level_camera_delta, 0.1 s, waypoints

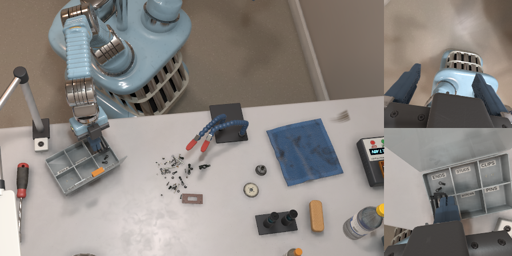R -132 1345 599, 12 97 -23, -85 -2 -52, 1. L 384 1303 1204, 0 100 0, -59 0 -81, 94. Camera 1429, 10 89 44, 99 -11 0

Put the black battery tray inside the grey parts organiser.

R447502490513487507502 L500500500
